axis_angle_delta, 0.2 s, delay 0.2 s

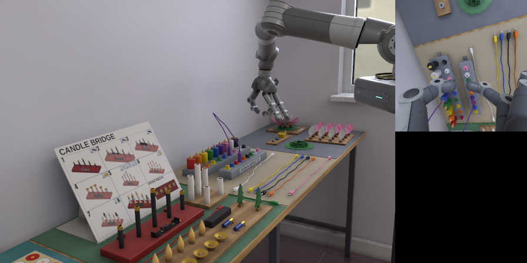R 336 -594 210, 8 -9 -99, -55 82 -12, 19, tips 0 -22 158, 30 125 157, 0 20 160, -30 124 157. Base. Camera 798 1181 570, -9 -97 -23, -99 10 -4

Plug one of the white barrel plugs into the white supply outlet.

position: -4.8 -1.0 -9.6; rotation: 0.19 0.25 0.95 25.6; gripper: 1.9; thumb: 0.0 0.0 0.0; index: 0.0 0.0 0.0; middle: 0.0 0.0 0.0
base: 0.0 0.0 0.0
